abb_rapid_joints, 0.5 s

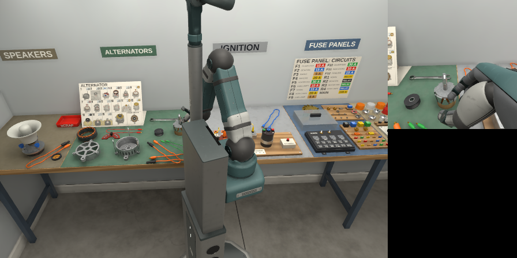R joints -95 26 135 -34 56, -25 512 1052, -54 40 -74, 59 81 0, 12, tips 15 27 124, 15 66 125, 6 43 74. Torso joints 745. Base. Camera -364 -703 1895, 26 77 -58, 94 -33 -2
MoveAbsJ [-95.4,25.6,135.0,-34.3,56.5], vmax, fine, tool0;
g_MoveTo 12.4;
Set_thumb [15.1,27.4,124.1];
Set_index [15.2,66.3,125.2];
Set_middle [6.1,43.4,74.4];
Set_torso [745.2];
Set_base [0.0,0.0,0.0];

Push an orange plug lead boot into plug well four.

MoveAbsJ [-95.5,25.6,135.0,-34.3,56.6], vmax, fine, tool0;
Set_thumb [15.3,26.8,124.0];
Set_index [15.1,65.9,125.1];
Set_middle [5.7,44.1,74.5];
Set_base [0.0,0.0,16.1];
